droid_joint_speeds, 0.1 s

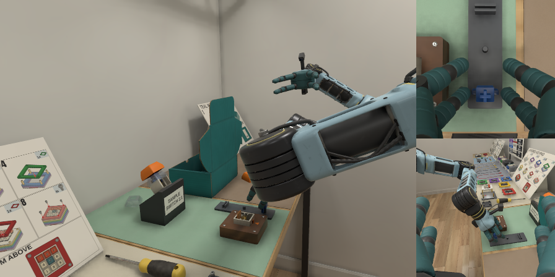R joints 47 42 -16 87 -49 90 -142, 478 -161 351, -13 98 -13, 99 12 -8, 112, tips 19 -66 131, 19 66 131, -19 66 131, -19 -66 131. L joints 65 35 -84 116 -142 92 2, 475 96 51, 47 11 -88, 22 -97 0, 34, tips 19 25 131, 19 -25 131, -19 -25 131, -19 26 131. Torso joints 714. Base. Camera 112 744 378, 63 -75 -21, -77 -63 -5

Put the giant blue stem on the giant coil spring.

[0.00, 0.00, 0.00, 0.00, 0.00, 0.00, 0.00, 0.00, 0.000, 0.000, 0.000, 0.000, 0.000, 0.000, 0.000, 0.000, 0.000, 0.000, 0.000, 0.000, 0.00, 0.00, 0.00, 0.00, 0.00, 0.00, 0.00, 0.70, 0.000, 0.000, 0.000, 0.000, 0.000, 0.000, 0.000, 0.000, 0.000, 0.000, 0.000, 0.000, 0.000, 0.000, 0.000, 0.00]
